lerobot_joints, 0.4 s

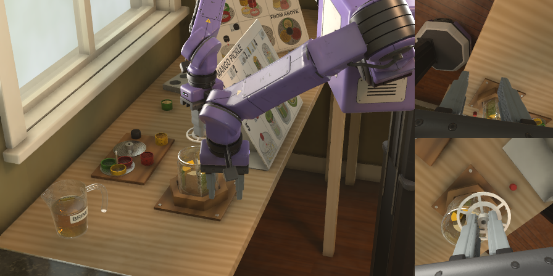R joints 120 -1 53 93 106 67 110, 437 50 163, 1 -1 -100, -81 -58 0, 17. L joints 162 54 -5 121 -38 -58 -63, 400 334 167, -2 -21 -98, 99 -12 1, 46. Torso joints 817. Base. Camera 466 1516 944, -2 -88 -48, -100 4 -3
{"right_j1.pos": 120.2, "right_j2.pos": -1.0, "right_j3.pos": 53.2, "right_j4.pos": 93.2, "right_j5.pos": 105.6, "right_j6.pos": 66.6, "right_j7.pos": 109.9, "right_grip.pos": 18, "left_j1.pos": 162.3, "left_j2.pos": 54.1, "left_j3.pos": -4.6, "left_j4.pos": 120.9, "left_j5.pos": -38.2, "left_j6.pos": -57.6, "left_j7.pos": -63.0, "left_grip.pos": 49, "t1.pos": 816.8, "forward.pos": 0.0, "left.pos": 0.0, "turn_left.pos": 0.0}

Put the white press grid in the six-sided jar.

{"right_j1.pos": 120.3, "right_j2.pos": -4.0, "right_j3.pos": 55.4, "right_j4.pos": 98.0, "right_j5.pos": 104.1, "right_j6.pos": 63.4, "right_j7.pos": 116.7, "right_grip.pos": 9, "left_j1.pos": 162.1, "left_j2.pos": 54.1, "left_j3.pos": -4.5, "left_j4.pos": 120.8, "left_j5.pos": -38.2, "left_j6.pos": -57.6, "left_j7.pos": -62.9, "left_grip.pos": 49, "t1.pos": 816.8, "forward.pos": 0.2, "left.pos": 0.0, "turn_left.pos": 0.0}
